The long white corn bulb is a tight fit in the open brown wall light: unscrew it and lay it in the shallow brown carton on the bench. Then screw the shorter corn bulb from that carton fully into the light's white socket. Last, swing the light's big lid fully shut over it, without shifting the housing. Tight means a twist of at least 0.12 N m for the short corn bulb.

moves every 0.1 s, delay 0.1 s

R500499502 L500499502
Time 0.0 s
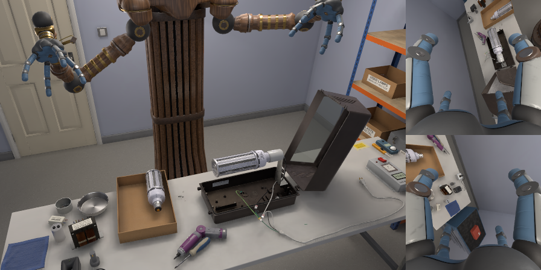C534 R355634544532560427425468441195t500390679i609500679m500609679r391500679e329683644 L618602586451570448437513577195t500610679i610500679m500390679r390500679e642616705

R502501501501500498500t500506500i494500500m500494500r506500500 L501499504
R506505500502501496500t500512500i489500500m500489500r511500500 L504499508500499500500
R512511499504501492500t500511500i489500500m500489500r511500500 L509499514500497500500
R520517499506502488500t500508500i489500500m500489500r511500500 L515499522500496500500
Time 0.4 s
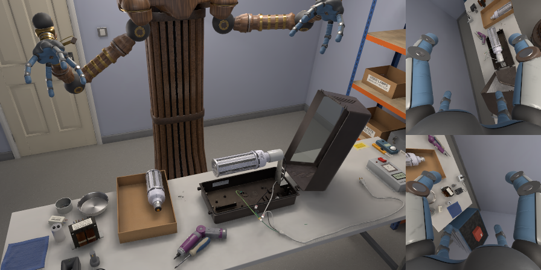C534 R358636543535561429423475441178t500402679i599500679m500599679r401500679e331685643 L620602588452570447436513576195t500610679i610500679m500390679r390500679e643616708

R529524499509503483500t500505500i489500500m500489500r511500500 L520500530500495500500
R537530497511503479500t500505500i489500500m500489500r511500500 L525500537500494500500
R541534496513503477500t500506500i489500500m500489500r511500500e528528496 L527500541500494500500
R542535496515503477500t500507500i489500500m500489500r511500500 L526499542500494500500
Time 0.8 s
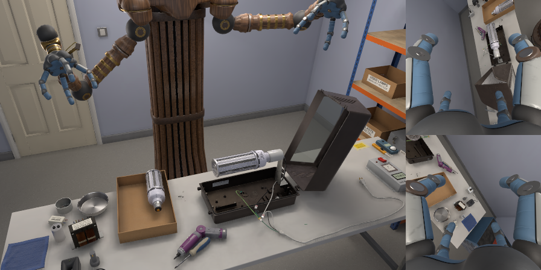C534 R373649542550559436418509444157t500409679i585500679m500585679r415500679e341696641 L631602603457570443429513570195t500610679i610500679m500390679r390500679e643619722

R542535496516503479500t500508500i489500500m500489500r511500500 L525499543500493500500
R543536495516503480500t500508500i489500500m500489500r511500500 L523499544500493500500
R543536495516503480500t500509500i489500500m500489500r511500500 L522499544500493500500
R543536496517502481500t500509500i495500500m500495500r505500500 L520499543500493500500e493502533
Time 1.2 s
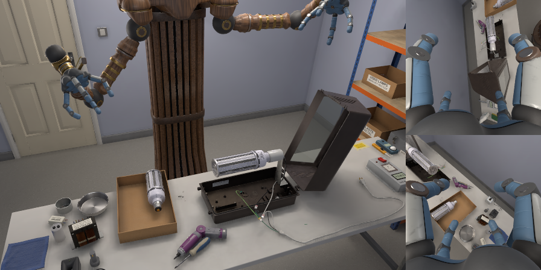C534 R393665540565555447424547455133t500419679i572500679m500572679r428500679e356708640 L642602621463569438422513562195t500610679i610500679m500390679r390500679e641623737

R544536496518501482500t500509500i495500500m500495500r505500500 L517499538501494500500
R544536496519501483500t500509500i496500500m500496500r504500500e529518503 L513499532501496500500
R544536495520502484500t500500499i499500500m500499500r501500500e527516503 L509499523501497500500
R544536495520501484500t500506499i488500498m500488498r512500498e528514503 L505499514500498500500
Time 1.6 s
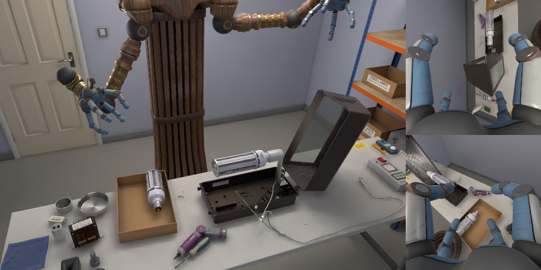C534 R414680538578549461440576475119t500429679i567500679m500567679r433500679e369716641 L649602635467569436418513556195t500610679i610500679m500390679r390500679e638623748

R545536495520500485500t500503500i499500500m500498500r501500500e527513502 L501499507
R544535496521500486500t500505500i501500500m500501500r499500500e525511501
R544535497522500487500e523509500
R544534497522500487500m500502500e520507499
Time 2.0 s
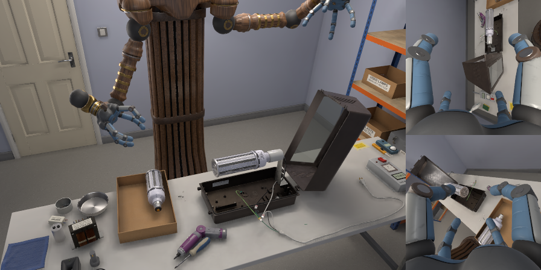C534 R434696536588541476459591502112t500433679i565500679m500565679r435500679e380721642 L650602636468569436418513555195t500610679i610500679m500390679r390500679e637624750

R544533497522499488500
R544533497523498489500
R544533497524498490500
R544533498524497491500
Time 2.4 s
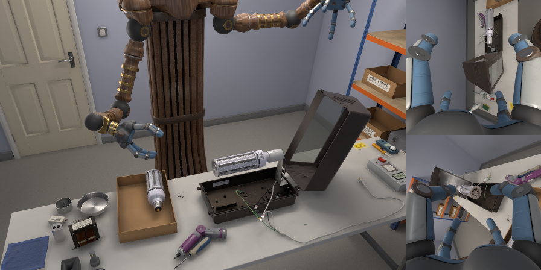C534 R455710535595531491474590534112t500434679i566500679m500565679r434500679e387723640 L650602636468569436418513555195t500610679i610500679m500390679r390500679e637624750

R544532499525496492500 L498499501
R544532498527496493500
R544531499528495493500e508490475
R544530500528494494500e509488471
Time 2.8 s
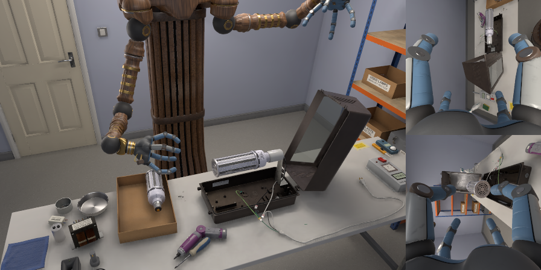C534 R475724534598519509480572567112t500434679i566500679m500565679r434500679e392720631 L650602636468569436418513555195t500610679i610500679m500390679r390500679e637624750

R542528501527493496500e513486468
R541527502526493497500e517485465
R537523502524493498500
R534520503520494499500
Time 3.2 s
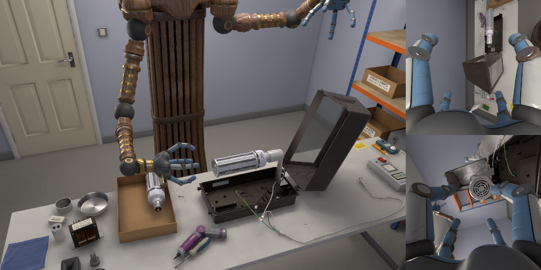C534 R494736535596506526474542587112t500434679i566500679m500565679r434500679e399714617 L650602636468569436418513555195t500610679i610500679m500390679r390500679e637624750

R529516504515496499500
R525514505510497500500
R520510505505498500500
R515506504502500500500
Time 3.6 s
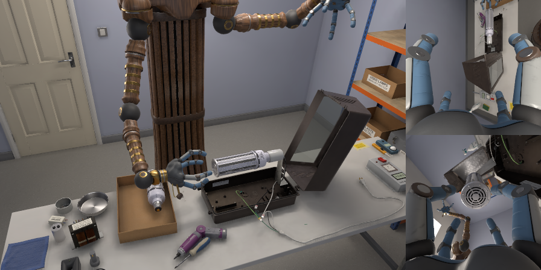C534 R506742537595500532469526591112t500434679i566500679m500565679r434500679e408709609 L650602636468569436418513555195t500610679i610500679m500390679r390500679e637624750

R509504503
R504503503
R501501501
hold
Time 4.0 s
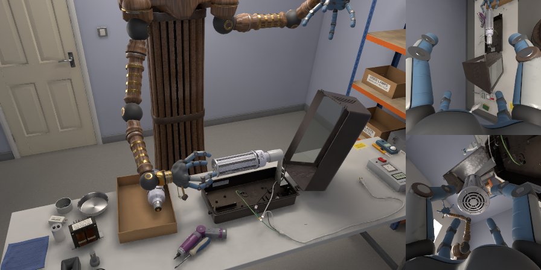C534 R509744538595500531470526592112t500434679i566500679m500565679r434500679e409710609 L650602637468569436418513555195t500610679i610500679m500390679r390500679e637624750

R499499501
hold
hold
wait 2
R497498501 L496498502
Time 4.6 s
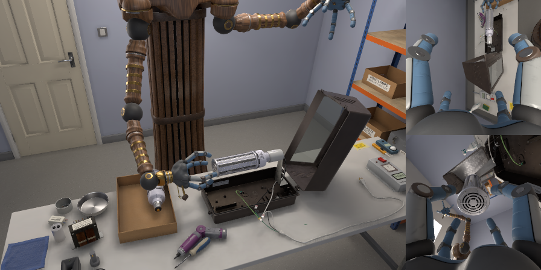C534 R509744538595500531470526592112t500434679i566500679m500565679r434500679e409710609 L650602636468569436418513555195t500610679i610500679m500390679r390500679e637624750

R497498502
R497498502 L496498502
hold
hold
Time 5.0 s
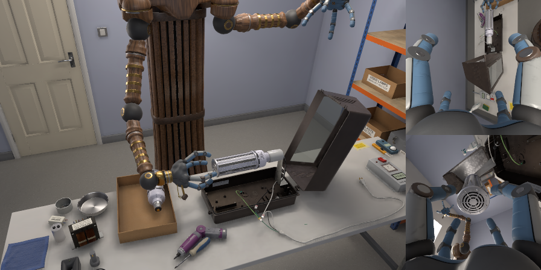C534 R509743538595500531470526592112t500434679i566500679m500565679r434500679e409710610 L649602637468569436418513555195t500610679i610500679m500390679r390500679e637624750

R503499502502499500500t500501500i499500500m500499500r501500500
R507499503504499501500t500505500i495500500m500495500r505500500
R512499505507500502500
R515499507509500503500t500505500i495500500m500495500r505500500
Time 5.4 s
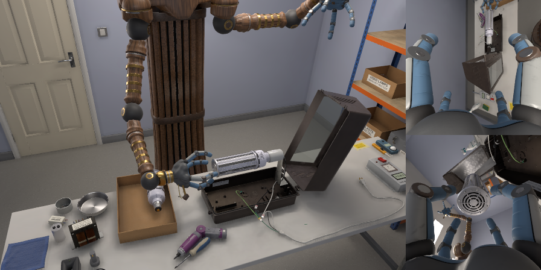C534 R511743538595500532469522593107t500437679i563500679m500563679r437500679e411710609 L650602637468569436418513555195t500610679i610500679m500390679r390500679e637624750

R516499508509500503500i496500500m500496500r504500500
R516499507509501503500t500508499i488500498m500488498r512500498
R517499507509501503500t500502500i497500500m500497500r503500500
R516499508509500503500t500499500i502500500m500503500r498500500
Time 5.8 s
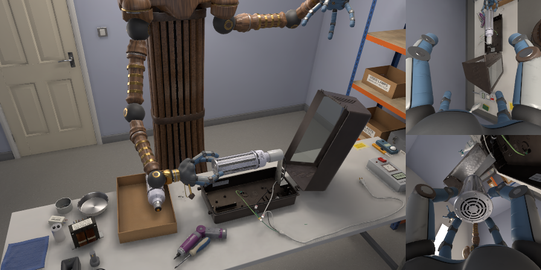C534 R519743541595500531469507595091t500443678i555500678m500554678r445500678e413711611 L650602637468569436418513555195t500610679i610500679m500390679r390500679e637624750

R512499506507500502500t500497501i505500501
R507499504504500502500
R502499502502500501500i501500500
hold
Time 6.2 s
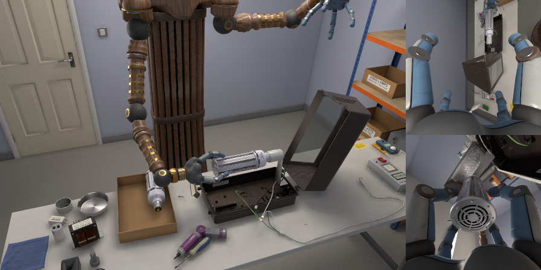C534 R524743543595500532468497595099t500441679i559500679m500559678r442500678e415711611 L650602637468569436418513555195t500610679i610500679m500390679r390500679e637624750

hold
Rt500504499i497500500m500498500r502500500
Rt500506499i495500500m500492500r508500500
Rt500505500m500490500r504500500
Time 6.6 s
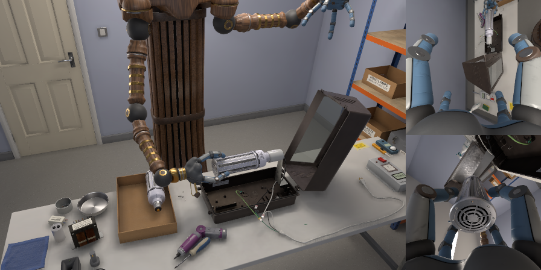C534 R524743543595500532468497595094t500443679i557500679m500557678r444500678e415711611 L649602637468569436418513555195t500610679i610500679m500390679r390500679e637624750

Rt500499500i495500500m500496500r504500500
Ri501500500m500496500r504500500
Rt500507498i491500498m500493498r508500498
Rt500515497i481500495m500483495r517500495
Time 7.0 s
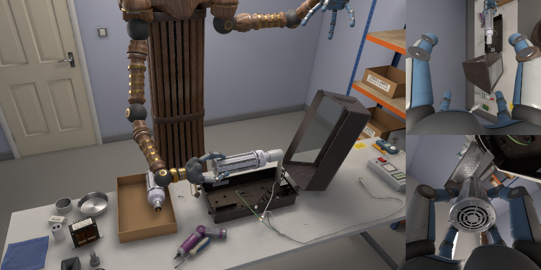C534 R524743543595500532468497595087t500444678i555500679m500550678r449500678e415711611 L650602637468569436418513555195t500610679i610500679m500390679r390500679e637624750

Rt500520495i473500492m500477492r524500492
hold
hold
R498499501481500493500t500517495i476499492r521499493e501497496
R498499501463500487500t500515496i478499493m500480494r519499494
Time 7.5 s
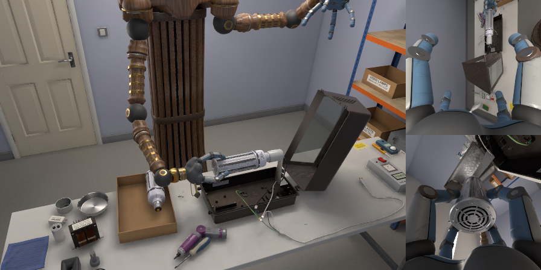C534 R524744543595500531469508595083t500446678i553501678m499549678r450500678e414711611 L650602637468569436418513555195t500610679i610500679m500390679r390500679e637624750

R498499500456500485500i479498494m501482494r519500494 L498498501
R498499500455500485500t500514496i480498494r518501494
R498499500455500485500
R498498500455500485500i481498494e504497496
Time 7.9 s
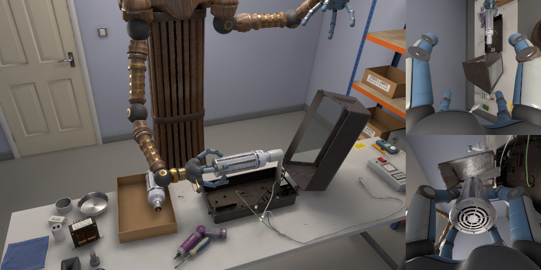C534 R524744543595501531476564573084t500446678i553501678m500549678r450501678e416712612 L650601637468569436418513555195t500610679i610500679m500390679r390500679e637624750

R498498500455500485500t500513497m501482495r517499495
R497498500456500485500m501483495
R497498500456499484500
R498498500456499484500
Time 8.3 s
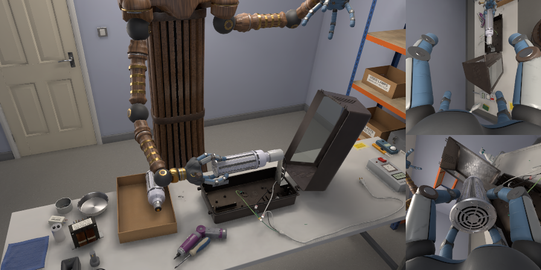C534 R524744542595501531494599515084t500446679i553501678m500550678r450501678e417712612 L650602637468569436418513555195t500610679i610500679m500390679r390500679e637624750

R497498501456500485500e502499498
R497498501456500485500
R497498501456500484500e509501500
R497497502456500484500
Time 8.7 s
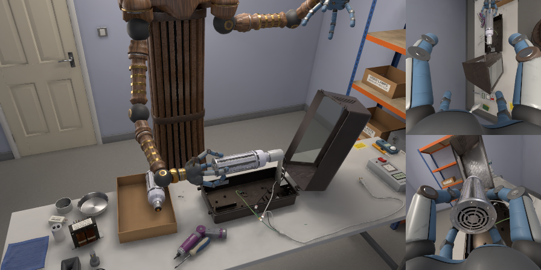C534 R524744542595501531518580443084t500446679i553501678m500550678r450501678e419713613 L650602637468569436418513555195t500610679i610500679m500390679r390500679e637624750

R497497502456499485500
R497498502455499485500
R497498502455499484500
R497498503456499484500
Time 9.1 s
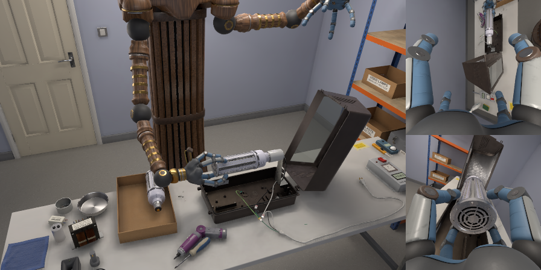C534 R524744542595501531529530409084t500447679i553502678m500550678r450502678e420713614 L650602636468569436418513555195t500610679i610500679m500390679r390500679e637624750

R497498503456499485500
R497498503456499485500
R497498504456499484500e501496495
R497498504456499485500
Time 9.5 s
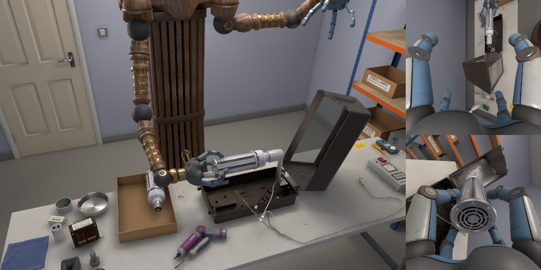C534 R524744541595500531527453416084t500447679i553502678m499550678r450501678e421713614 L650602637468569436418513555195t500610679i610500679m500390679r390500679e637624750

R496499504456499485500
R497499504456499485500i482497495m503481494r518500494
R497499504456499485500
R497499504456499485500
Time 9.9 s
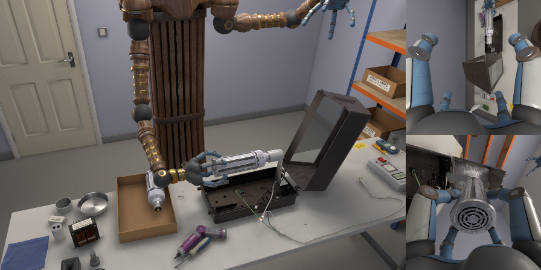C534 R524743541595500531511407466084t500447679i552502678m499550678r449501678e421714614 L650602637468569436418513555195t500610679i610500679m500390679r390500679e637624750

R497499504456499485500
R497500503455499485500
R497500503455499485500e501497495
R498499503456499486500
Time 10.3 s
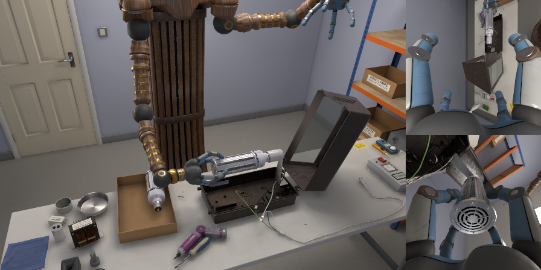C534 R523743541595500531489406532084t500446679i553501678m499549678r450501678e422714614 L650602637468569436418513555195t500610679i610500679m500390679r390500679e637624750

R498500503456500486500
R498500503456500485500
R498500502459499486500t500510497i486499496m501487496r513501496
R498500502474499491500t500503499i495500499m500496499r504500499
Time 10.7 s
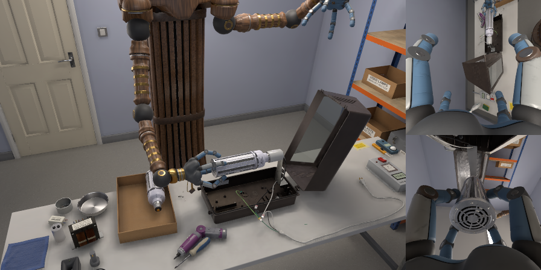C534 R523743542595500531473449582084t500446679i553501678m500549678r450501678e423714615 L650602637468569436418513555195t500610679i610500679m500390679r390500679e637624750

R498500502490500497500t500499500i501500500m500501500r499500500
Rt500499500i501500500m500501500r499500500
R499499501502500500500t500499500i502500500m500502500r499500500
R499499501503500501500t500498500i502500500m500502500r498500500
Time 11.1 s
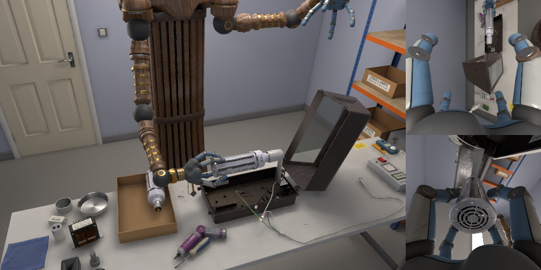C534 R523744542595500531472457586088t500444679i555501679m500551678r448501678e423714615 L650602637468569436418513555195t500610679i610500679m500390679r390500679e637624750

R499499501506500502500t500497500i503500500m500503500r497500500
R499499501520500507500i502500500
R499499501536500512500t500499500m500504500r497500500e499495494
R498499501544500514500t500501500m500504500r497500500
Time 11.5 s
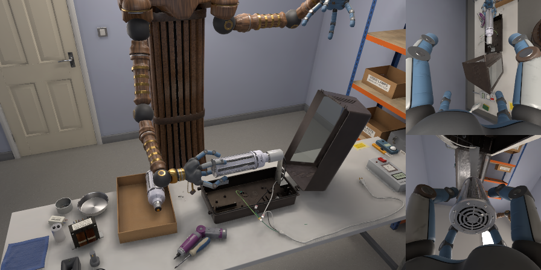C534 R523744542595500531478430568094t500441679i558501679m500555678r445501678e422714615 L650602637468569436418513555195t500610679i610500679m500390679r390500679e637624750

R497499501545500515500t500501500m500503501r497499501
R498499501545500515500i500499500
R499499501545500515500
R499499501545500515500m500501500
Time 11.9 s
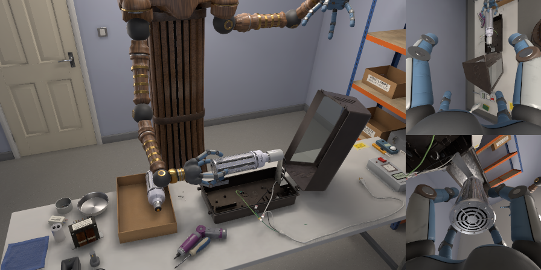C534 R523744542595500531498400507096t500442679i558500679m500558679r442500679e422713614 L650602637468569436418513555195t500610679i610500679m500390679r390500679e637624750

R499499501545500515500e498497495
R498499501545500515500
R498499501545500514500
R499499501545500514500
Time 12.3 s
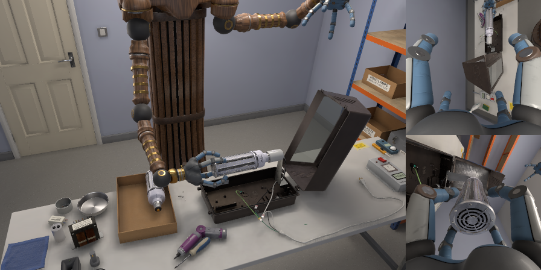C534 R523744542595500531519420443097t500442679i558500679m500559679r442500679e421713614 L650602637468569436418513555195t500610679i610500679m500390679r390500679e637624750

R499499501545500515500
R498498501545500515500
R498499501545500515500e498497495
R499499501545500515500
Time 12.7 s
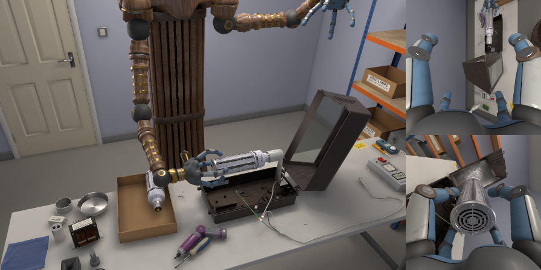C534 R523744542595500531530471409097t500442679i558500679m500559679r442500679e421713614 L650602637468569436418513555195t500610679i610500679m500390679r390500679e637624750

R498499500545500515500
R498499501545500514500
R498499501545500514500
R498499502545500515500
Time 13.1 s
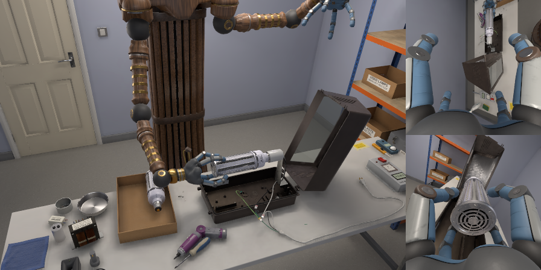C534 R523744542595500531527550418097t500442679i558500679m500559679r442500679e420713613 L650602637468569436418513555195t500610679i610500679m500390679r390500679e637624750

R498498501545500515500e497497496
R499499501545500515500
R498499501545500515500
R499500502545500515500
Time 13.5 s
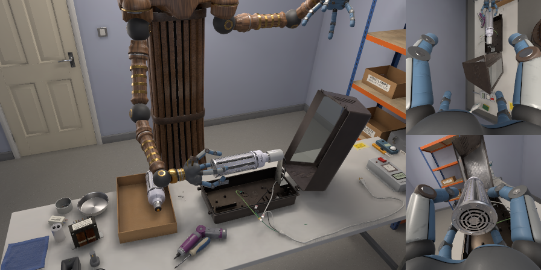C534 R523744542595500532510595470097t500442679i558500679m500559679r442500679e419713613 L650602637468569436418513555195t500610679i610500679m500390679r390500679e637624750

R499499501545500515500
R499499501545500515500e496496495
R498499501544500515500
R497499500544500515500
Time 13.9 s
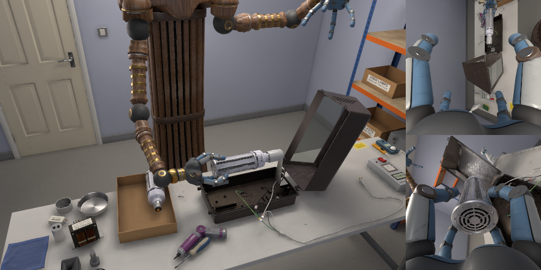C534 R523744542595500532487592537097t500442679i558500679m500559679r442500679e417712612 L650602637468569436418513555195t500610679i610500679m500390679r390500679e637624750

R498498501545501515500e496496495
R499498501545501515500e489493491
R498498501545500515500e484488484
R498499501547500515500e481484480
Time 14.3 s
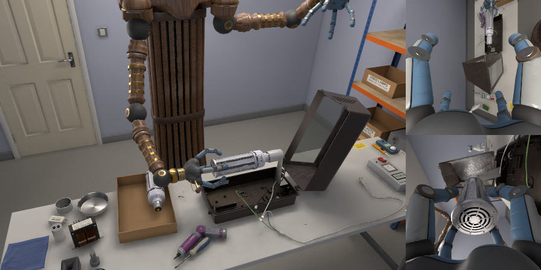C534 R523743542595500531473551581097t500442679i558500679m500559679r442500679e415711611 L650602637468569436418513555195t500610679i610500679m500390679r390500679e637624750

R497500500545500515500t500503500i497500500m500497500r503500500e481482479
R497500500529500510500t500505500i495500500m500495500r505500500
R498499501512500504500t500505500m500495500r505500500
Rt500505500i495500500m500495500r505500500
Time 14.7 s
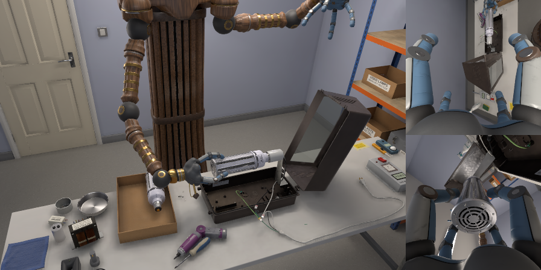C534 R523744542595500531469496595089t500446679i555499679m500555679r446500679e407705604 L649601636468569436418513555195t500610679i610500679m500390679r390500679e637624750

Rt500503499i496501499m500496499r504500499
Rt500508498i488501497m500489497r511500497
R498499502t500513496i481500495m500483495r517500495
R498499502496500499500t500513496i481500495m500483495r517500495
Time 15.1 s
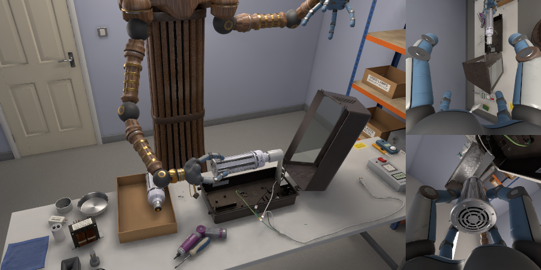C534 R523744542595500531469497595084t500447679i553500678m500551678r449500678e407706604 L650602637468569436418513555195t500610679i610500679m500390679r390500679e637624750

R498499502480500494500e503498497
R498499502463500488500m501484495
R498499501455499485500
R498499501453499484500
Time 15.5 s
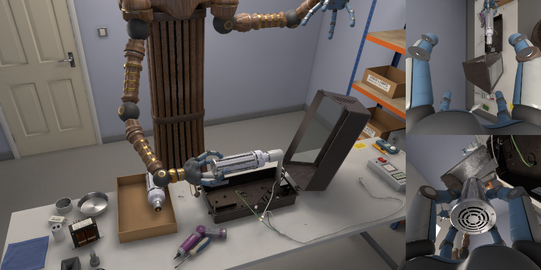C534 R523744542595500531472544585084t500448678i553500678m500551678r449500678e408706605 L650602637468569436418513555195t500610679i610500679m500390679r390500679e637624750

R498499501453500484500e506501501
R498499502453500484500
R498498501454500484500
R498498501454500484500
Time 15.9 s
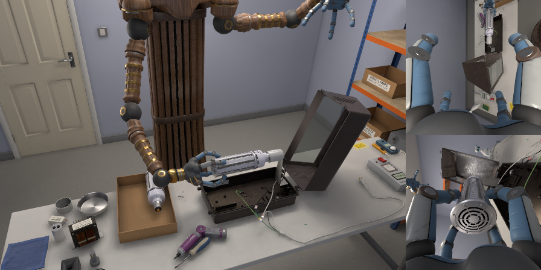C534 R523744542595500531486590542084t500448678i553500678m500551678r449500678e409708607 L650602637468569436418513555195t500610679i610500679m500390679r390500679e637624750

R498498501454500484500e505500499
R497498501453500484500
R497498501453499484500
R497498501454499484500i481498494
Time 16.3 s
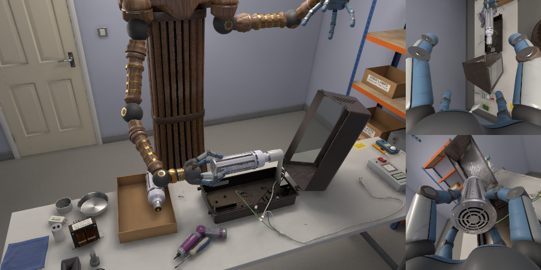C534 R523744542595500531511593465084t500448678i553500678m500552678r449500678e411709608 L650602637468569436418513555195t500610679i610500679m500390679r390500679e637624750

R498498502454500484500e505499499
R497499502454500484500
R497499502454499484500
R497498502455499484500
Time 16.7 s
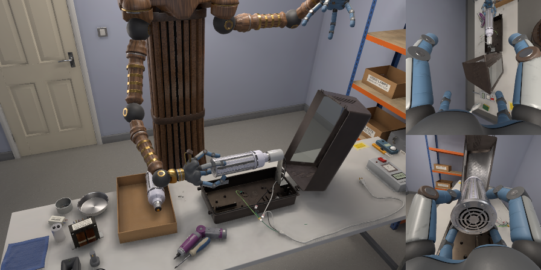C534 R522744542595500531526552419084t500448678i552500678m500552678r449501678e412710609 L650602637468569436418513555195t500610679i610500679m500390679r390500679e637624750

R497498502455500485500
R498498502456500485500e503498497
R497498502456499485500
R497498502456499485500
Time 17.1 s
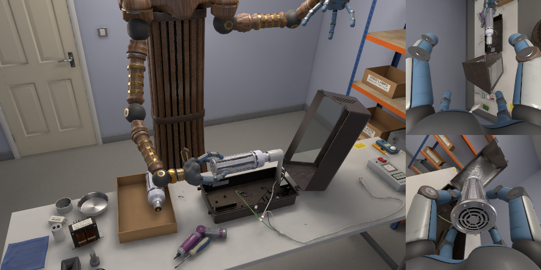C534 R522744541595500531530474408084t500448678i552500678m499552678r449500678e413711610 L650602637468569436418513555195t500610679i610500679m500390679r390500679e637624750

R497499502456499485500
R497499502456499485500
R497498503455499485500i482497495m503483495r517499495e504498497
R497498503455500485500
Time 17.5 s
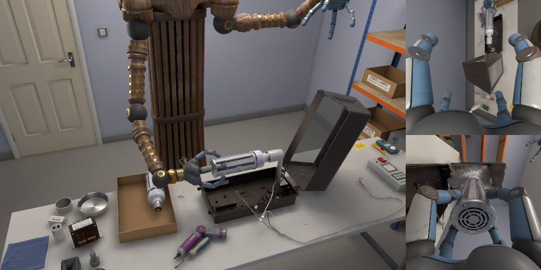C534 R522744541595500531518417446084t500448678i552500678m499552678r449500678e415711611 L650602637468569436418513555195t500610679i610500679m500390679r390500679e637624750

R497499502456499485500
R497499503456499485500
R497498503456499485500e503498497
R498499503456499485500
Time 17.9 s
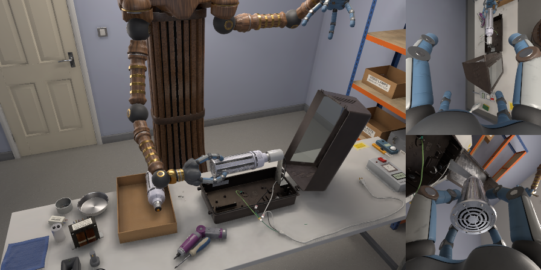C534 R522744541595500531496401510084t500447678i552499678m499551678r449499678e416712612 L650602637468569436418513555195t500610679i610500679m500390679r390500679e637624750

R498499502456500485500
R498498502456500485500e512501502
R498499502455499486500
R498499502456500486500t500512497i484499495m502487496r515501496
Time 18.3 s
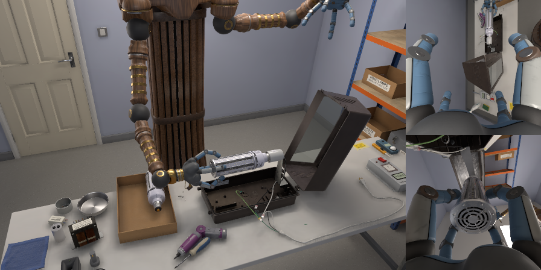C534 R522743541595500531479426563084t500447678i552499678m500550678r449499678e418713613 L650601637468569436418513555195t500610679i610500679m500390679r390500679e637624750

R498499502469500489500t500505499i493500499m501494499r507500499
R498499502486499495500t500499500i499500500m499500500r499500500
Rt500499500i501500500m500501500r499500500
R499500502501500500500t500499500i501500500m500502500r498500500
